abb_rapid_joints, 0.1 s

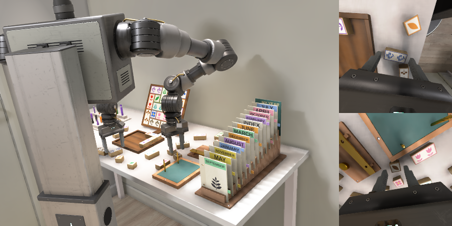R joints 71 39 -125 127 -58 -39 130, 282 -267 856, 0 0 -100, -66 75 0, 44. L joints 72 -1 -124 107 -63 -26 -114, 317 49 840, 0 0 -100, -76 65 0, 76. Torso joints 874. Base. Camera -890 -581 1452, 91 25 -33, 23 -97 -11
T_ROB_R: MoveAbsJ [70.7,38.8,-125.1,127.4,-57.7,-39.4,130.2], vmax, fine, tool0;
T_ROB_R: g_MoveTo 44.5;
T_ROB_L: MoveAbsJ [72.4,-0.5,-123.6,106.7,-62.5,-26.1,-114.4], vmax, fine, tool0;
T_ROB_L: g_MoveTo 76.3;
Set_torso [873.6];
Set_base [0.0,0.0,0.0];

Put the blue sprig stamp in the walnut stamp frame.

T_ROB_R: MoveAbsJ [70.7,38.8,-125.1,127.4,-57.7,-39.5,130.2], vmax, fine, tool0;
T_ROB_L: MoveAbsJ [71.2,-0.5,-124.2,104.9,-61.4,-26.8,-116.2], vmax, fine, tool0;
